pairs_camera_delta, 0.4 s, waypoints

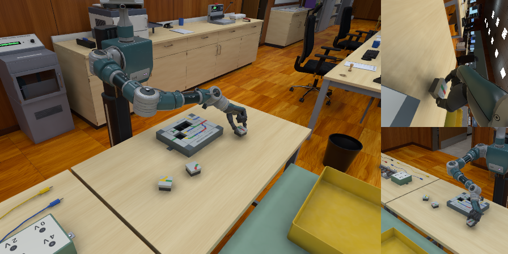R 244 7 1179, 37 93 -2, 78 -30 55, 26, tips 15 19 124, 15 75 125, 6 44 67, -10 40 59, -21 40 54. Base. Camera 1515, 4 -85 -53

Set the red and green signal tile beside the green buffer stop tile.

position x=-15 y=-40 z=-24 rotation rx=+0.4 ry=-7.7 rz=-4.8 grip=-15 thumb thumb_x=+1 thumb_y=+15 thumb_z=-3 index index_x=+2 index_y=-16 index_z=-3 middle middle_x=+0 middle_y=+1 middle_z=-4 ring ring_x=+0 ring_y=+1 ring_z=-3 little little_x=+0 little_y=+1 little_z=-2 | base forward=+0 left=+0 turn_left=+0.0
